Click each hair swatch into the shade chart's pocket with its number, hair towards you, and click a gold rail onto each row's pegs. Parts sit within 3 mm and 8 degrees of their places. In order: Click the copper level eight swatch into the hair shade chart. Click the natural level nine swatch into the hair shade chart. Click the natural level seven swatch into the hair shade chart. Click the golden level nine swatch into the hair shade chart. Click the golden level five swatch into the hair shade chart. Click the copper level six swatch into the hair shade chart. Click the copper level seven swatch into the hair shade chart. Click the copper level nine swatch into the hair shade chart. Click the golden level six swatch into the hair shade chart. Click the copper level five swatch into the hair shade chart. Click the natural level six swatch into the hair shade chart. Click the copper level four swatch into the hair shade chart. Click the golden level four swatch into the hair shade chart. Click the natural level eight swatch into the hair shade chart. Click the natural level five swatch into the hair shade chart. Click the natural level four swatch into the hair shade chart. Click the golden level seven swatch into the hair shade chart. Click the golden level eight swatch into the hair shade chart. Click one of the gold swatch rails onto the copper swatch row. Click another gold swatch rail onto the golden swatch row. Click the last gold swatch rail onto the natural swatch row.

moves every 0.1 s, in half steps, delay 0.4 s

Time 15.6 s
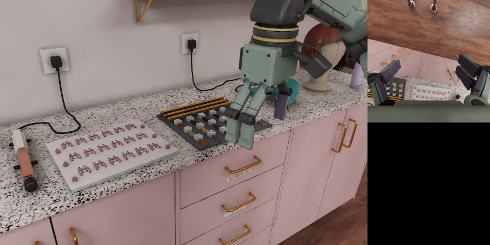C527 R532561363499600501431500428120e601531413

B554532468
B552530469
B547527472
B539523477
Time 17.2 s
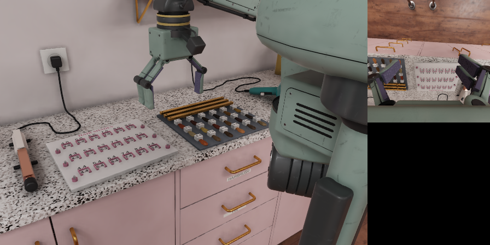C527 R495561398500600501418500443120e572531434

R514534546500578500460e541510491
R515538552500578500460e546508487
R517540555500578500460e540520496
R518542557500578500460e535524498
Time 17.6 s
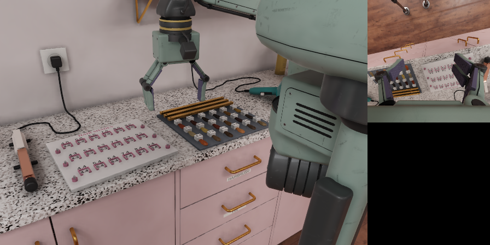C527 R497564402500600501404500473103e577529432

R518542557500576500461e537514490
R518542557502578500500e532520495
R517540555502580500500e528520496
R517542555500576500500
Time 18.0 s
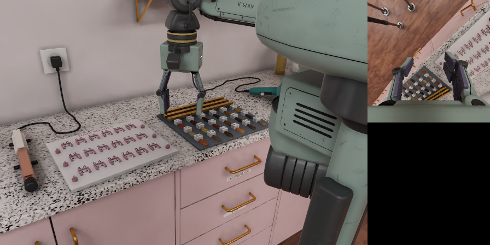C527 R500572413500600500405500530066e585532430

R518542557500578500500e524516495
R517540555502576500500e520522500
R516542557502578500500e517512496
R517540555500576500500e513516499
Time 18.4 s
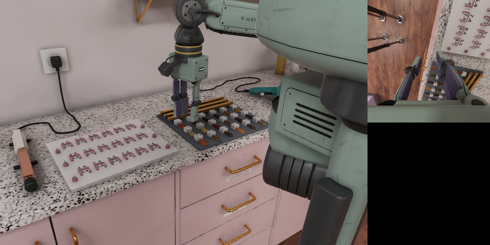C527 R504582425500600500436500577032e592536429

R517540555500578500500e513528505
R517544555500578500500e510520502
R517546553502578498500e509504496
R516546550502580498500
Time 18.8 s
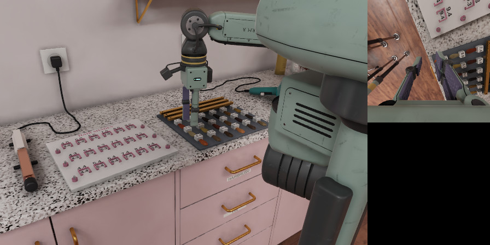C527 R508590437500600500487500599032e596539428

R512542539502578500500e507520504
R508538528500574500500e507528508
R505530515500564500500e503516505
R503520507502548498500
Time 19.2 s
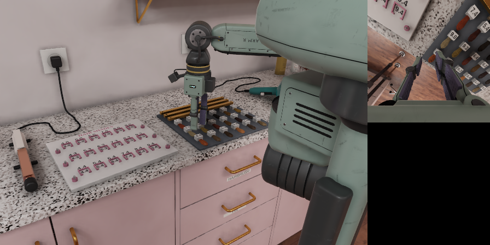C527 R511598447500600499536501593032e599543428

R500510500502526500500
R500504500
hold
hold
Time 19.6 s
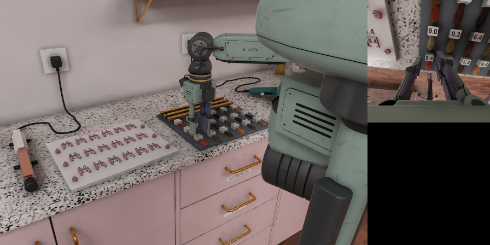C527 R513607454500600499581500559032e599546429

R502510500
R502522500
R502522500
R500512500
hold
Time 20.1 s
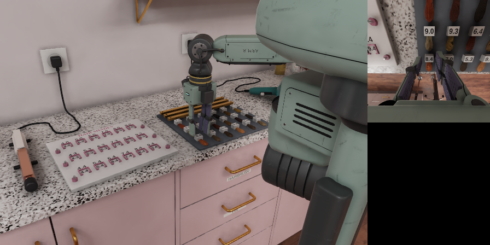C527 R513608454500600500585500553032e600546429

hold
R500500500500500498480
hold
hold
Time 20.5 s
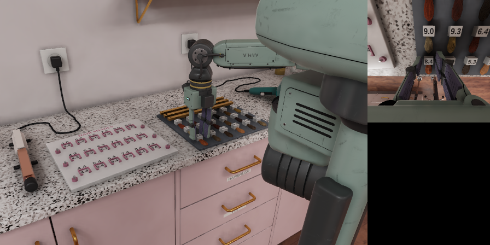C527 R513612454500600500585500553032e600547429

hold
hold
hold
hold
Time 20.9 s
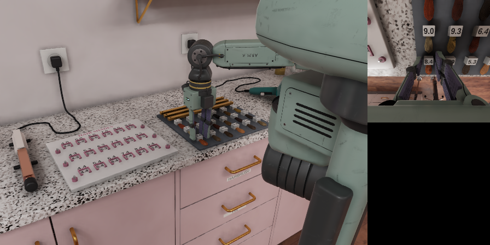C527 R513612454500600500585500553031e600547429

hold
hold
hold
R500484500
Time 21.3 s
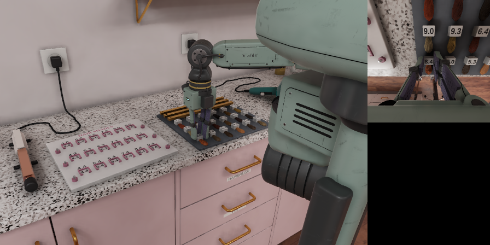C527 R513612454500600500585499553022e600547429

R497468497
R480458489500498500500
R457458480
R433470469498498500500e447486525
R417482459500498500500e431514542
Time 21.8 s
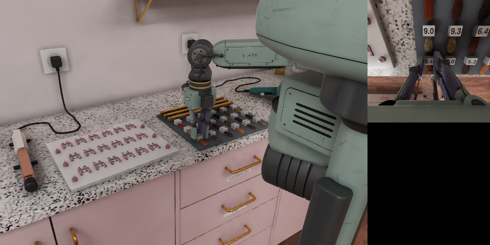C527 R513611454500600500585499553021e600547429

R407494455500496500500e418520546
R404500454
R404502454500498500500
R407502455500498502500
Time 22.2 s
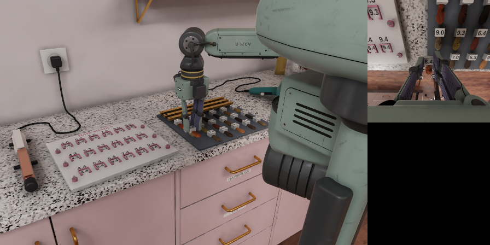C527 R505602450500600500584500554021e593542431

R420508462500496502500
R435514467
R461520481
R483522492500498502500
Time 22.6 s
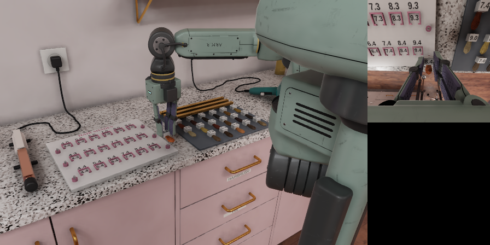C527 R485602441501600500583499555021e574544439

hold
R500506500
hold
hold
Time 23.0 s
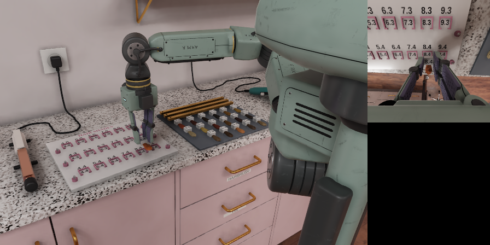C527 R472604434501600500582499557021e561543442

R502510498
R502520498
R502524500
R500520500
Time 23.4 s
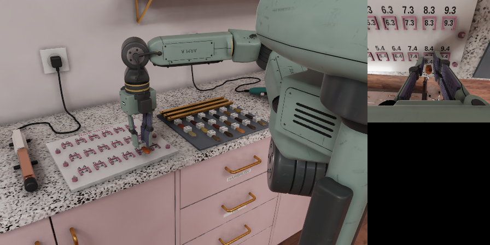C527 R471606434500600500582500558021e561545442

R500520500
R500524500
R500526500
hold
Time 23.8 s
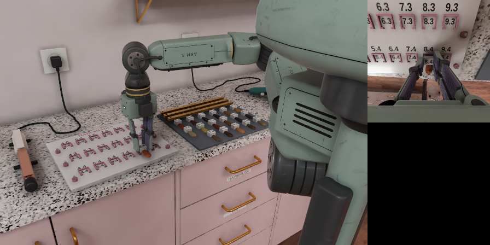C527 R471610434500600500582500558021e561546443

R500514500
R500504500500500498508
R500502500
R500500500
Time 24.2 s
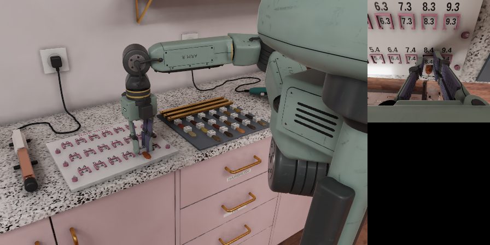C527 R471611434500600500582500558021e561546443

R500498500
R500496500500500500510
R500494500500500500506
hold
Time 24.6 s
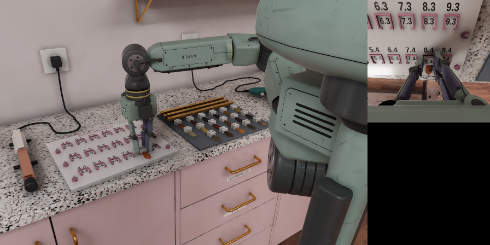C527 R471611434500600500582500558022e561546443

R500500500
hold
hold
hold
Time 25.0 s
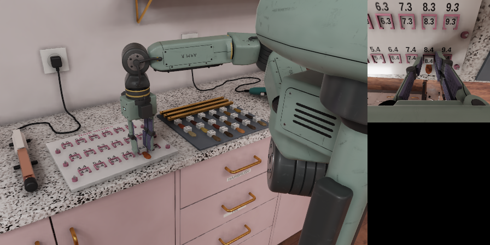C527 R471610434500600500582500558028e561546443

R500484500
R505470505500502500504
R520464521
R539472539
R557484558500502500500
R569492570
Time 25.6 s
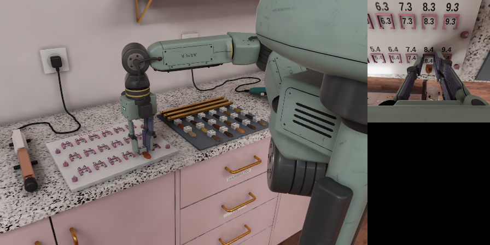C527 R471609434500600500582500558028e561545442

R572498573500502500500e568518490
R574500574500504500500
R574502574
R572504573
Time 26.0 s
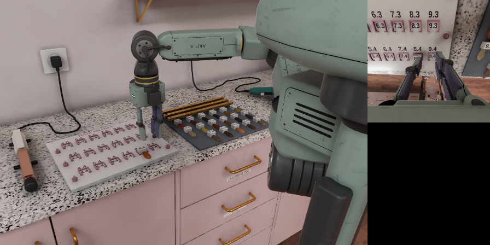C527 R478603441500600501582500557032e569543441

R562512563500502498500
R547518547500504498500
R529522529
R515522516
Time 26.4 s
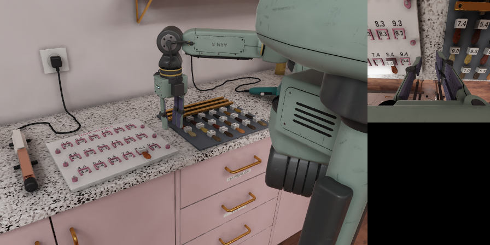C527 R494603456500600500584500555032e582547438

R505516505
R500506500500502500500
hold
hold
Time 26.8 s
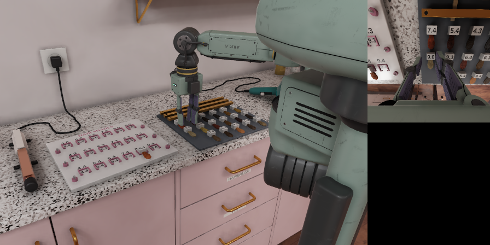C527 R504606467500600500585500553032e589550436

R500510498
R500520498500502500500
R500520498
R500512500
